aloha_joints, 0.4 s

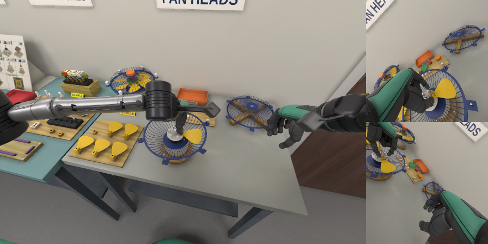R joints 68 72 -64 131 64 -65 36, 427 -174 172, 0 0 -100, 90 43 0, 30, tips 15 24 125, 21 69 126, 4 70 126, -12 70 122, -27 72 109. L joints 76 51 -80 131 39 -86 81, 436 103 144, 5 -2 -100, -100 -4 -5, 11, tips 16 -28 124, 15 -66 126, 7 -43 72, -10 -40 65, -21 -39 59. Torso joints 306. Base. Head 13 42. Camera 110 19 513, 68 17 -72, 22 -97 -1
[1.319, 0.898, -1.402, 2.283, 0.687, -1.501, 1.412, 0.12, 0.016, -0.028, 0.124, 0.015, -0.066, 0.126, 0.007, -0.043, 0.072, -0.010, -0.040, 0.065, -0.021, -0.039, 0.059, 1.184, 1.259, -1.126, 2.293, 1.118, -1.129, 0.624, 0.31, 0.015, 0.024, 0.125, 0.021, 0.069, 0.126, 0.004, 0.070, 0.126, -0.012, 0.070, 0.122, -0.027, 0.072, 0.109, 0.306, 0.000, 0.000, 0.000, 0.226, 0.734]

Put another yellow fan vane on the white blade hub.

[1.357, 1.049, -1.338, 2.384, 0.788, -1.768, 1.662, 0.12, 0.016, -0.028, 0.124, 0.015, -0.066, 0.126, 0.006, -0.044, 0.074, -0.010, -0.040, 0.066, -0.021, -0.039, 0.060, 1.186, 1.259, -1.124, 2.294, 1.120, -1.131, 0.624, 0.31, 0.015, 0.024, 0.125, 0.021, 0.069, 0.126, 0.004, 0.070, 0.125, -0.012, 0.070, 0.121, -0.027, 0.072, 0.109, 0.305, 0.000, 0.000, 0.000, 0.226, 0.734]
